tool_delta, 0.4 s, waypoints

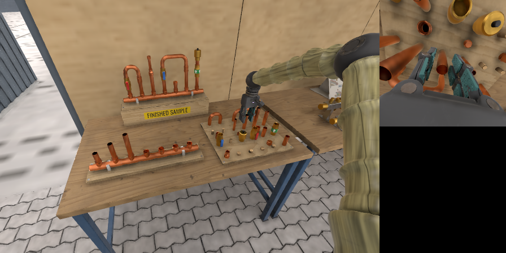R 328 572 844, 0 100 0, -96 0 -27, 39. Base. Head -14 37. Camera 649, 0 60 80, 100 0 0

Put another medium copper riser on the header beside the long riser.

R500499500500500500463 B500500500 E500500
